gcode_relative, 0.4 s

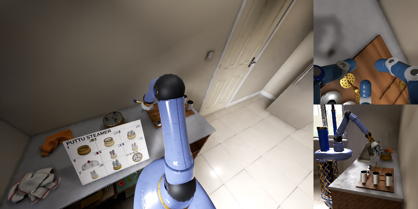R 624 -69 169, 56 -6 -83, 36 -88 31, 32, tips 0 -24 146, 20 12 146, -21 12 146. Base. Camera 15 116 786, 66 -31 -68, -42 -91 0

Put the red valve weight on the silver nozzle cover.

G91 G1 X-17.6 Y-88.9 Z-13.4 A3.5 B0.0 C-14.5 S31.7
